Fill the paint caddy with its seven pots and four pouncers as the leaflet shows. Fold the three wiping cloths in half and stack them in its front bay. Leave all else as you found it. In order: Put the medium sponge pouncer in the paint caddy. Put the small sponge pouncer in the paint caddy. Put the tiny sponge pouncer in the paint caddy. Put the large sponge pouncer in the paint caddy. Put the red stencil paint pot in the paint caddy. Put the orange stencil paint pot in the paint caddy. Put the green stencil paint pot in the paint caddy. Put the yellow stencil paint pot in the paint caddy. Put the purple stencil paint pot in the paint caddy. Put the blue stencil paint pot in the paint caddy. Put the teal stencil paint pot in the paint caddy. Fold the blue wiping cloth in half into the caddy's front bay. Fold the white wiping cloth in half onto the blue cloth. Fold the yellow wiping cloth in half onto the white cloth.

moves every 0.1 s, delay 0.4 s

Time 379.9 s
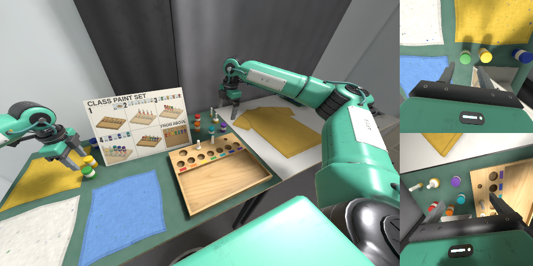C542 R534590397500600499539500408110e610549344 L383606332501600500478500597056e347551246

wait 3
R499499503501500500496
R498500508501500500483
R497502517
R495503525500500499481
R494504532
R493504537500500500481
R493505539
R493506539501500500483
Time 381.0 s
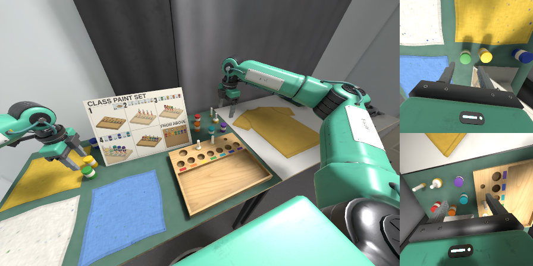C542 R533591403500600500539500408082e606549347 L383606332501600500478500597056e347551246

R494512535
R495519530501500500497
R497525520
R498526510
R500521502
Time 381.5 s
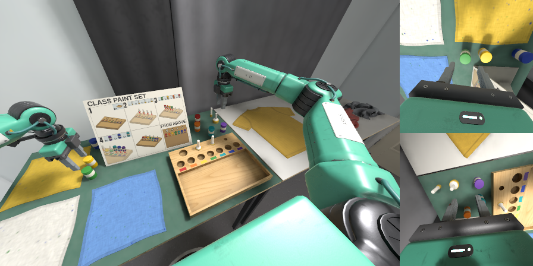C542 R529595423500600499539500408038e591550354 L383606332501600500478500597056e348551246

R500513499
R501505499501500500500
R500501499
hold
hold
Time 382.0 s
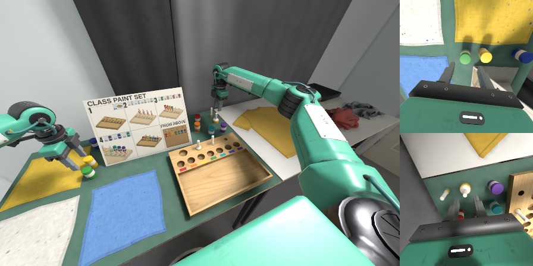C542 R528607430500600500539500408035e586555356 L383606332501600500478500597056e348551246

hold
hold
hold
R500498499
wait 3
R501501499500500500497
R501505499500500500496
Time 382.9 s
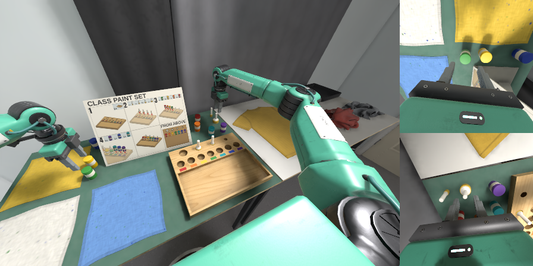C542 R528607430500600501539500408035e586555356 L383606332501600500478500597056e348551246

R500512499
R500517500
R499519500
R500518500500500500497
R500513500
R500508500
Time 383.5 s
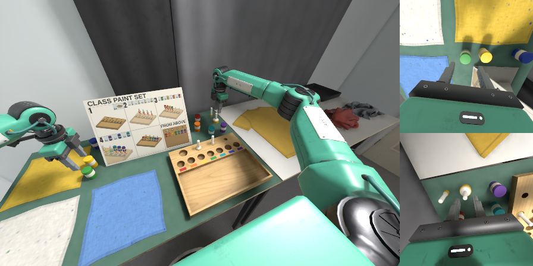C542 R528611430500600500539500408031e586557356 L383606332501600500478500597056e348551246

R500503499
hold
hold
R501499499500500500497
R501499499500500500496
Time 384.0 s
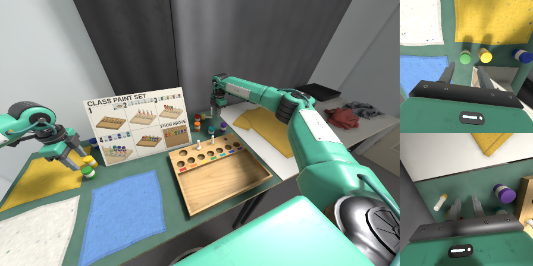C542 R528619431500600500539500408028e585560356 L383606332501600500478500597056e348551246

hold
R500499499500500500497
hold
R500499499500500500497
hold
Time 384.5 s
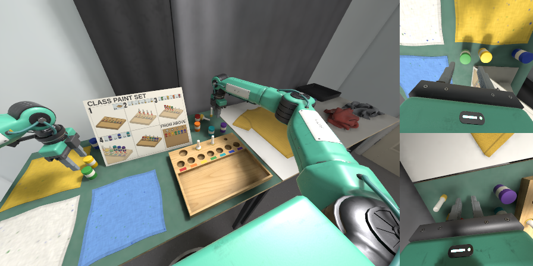C542 R528619431500600500539500408024e585560356 L383606332501600500478500597056e348551246

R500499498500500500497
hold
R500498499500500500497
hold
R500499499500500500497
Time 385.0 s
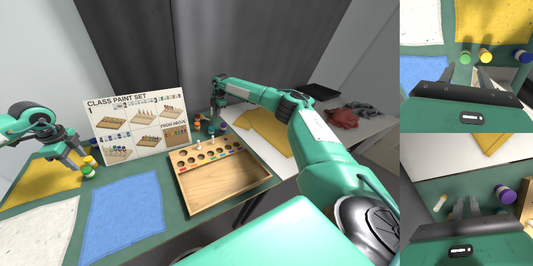C542 R528619431500600500539500408015e585560356 L383606332501600500478500597056e348551246

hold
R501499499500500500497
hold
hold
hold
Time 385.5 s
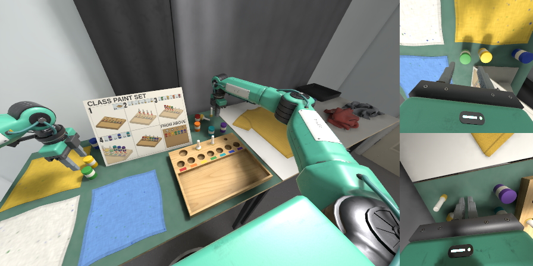C542 R528619431500600500539500408008e585560356 L383606332501600500478500597056e348551246

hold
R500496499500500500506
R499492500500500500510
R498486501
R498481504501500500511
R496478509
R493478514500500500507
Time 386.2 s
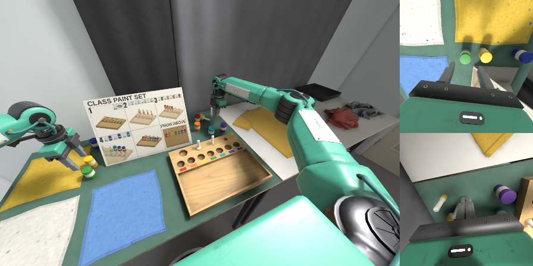C542 R528618431500600500539499408010e584559356 L383606332501600500478500597056e348551246

R490485520
R489492524500500500504
R490497523
R492498519501500500500
R495499513
